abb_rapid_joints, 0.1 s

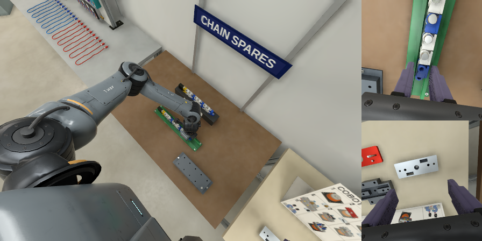R joints -59 123 1 107 -26 2 127, 340 -486 187, 0 0 -100, 0 100 0, 94. L joints 58 32 -104 85 -56 -24 50, 396 181 50, 0 0 -100, 100 2 0, 30. Torso joints 674. Base. Head 47 69. Camera 198 41 921, 25 26 -93, 73 -68 0
T_ROB_R: MoveAbsJ [-58.9,123.3,0.6,106.7,-26.2,1.5,127.0], vmax, fine, tool0;
T_ROB_R: g_MoveTo 94.0;
T_ROB_L: MoveAbsJ [57.7,32.1,-103.7,84.7,-55.8,-24.0,49.7], vmax, fine, tool0;
T_ROB_L: g_MoveTo 30.4;
Set_torso [674.1];
Set_base [0.0,0.0,0.0];
Set_head [46.9,68.7];

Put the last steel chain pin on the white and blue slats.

T_ROB_R: MoveAbsJ [-58.4,123.3,0.4,106.9,-26.3,1.6,127.0], vmax, fine, tool0;
T_ROB_L: MoveAbsJ [59.5,32.3,-104.1,88.3,-57.9,-24.5,53.3], vmax, fine, tool0;
Set_torso [672.8];
Set_base [0.0,-0.1,0.0];
